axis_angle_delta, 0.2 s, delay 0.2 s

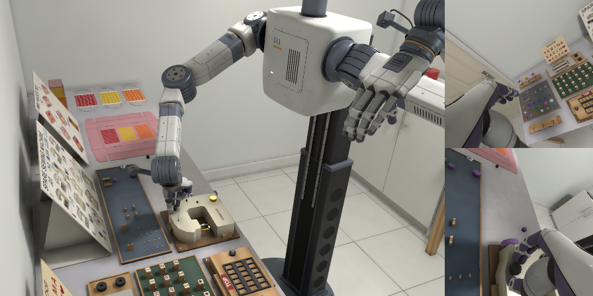R 483 -46 69, 0 0 -100, -68 -73 -1, 26, tips 15 26 124, 23 67 125, 7 68 126, -10 40 66, -21 39 59. L 320 473 535, 0 0 -100, -100 0 0, 96, tips 15 12 123, 21 -106 124, 4 -106 125, -13 -107 122, -28 -104 102. Base. Camera 939 921 859, -48 -74 -48, -85 53 4

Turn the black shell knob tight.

right position: 0.0 0.0 -0.1; rotation: 0.16 0.23 -0.96 0.7; gripper: 1.6; thumb: 0.0 0.5 0.0; index: 0.0 -0.4 0.0; middle: 0.0 -0.6 0.0; ring: 0.0 0.0 0.0; little: 0.0 0.0 0.0
left position: 0.0 0.0 0.0
base: 0.0 0.0 0.0
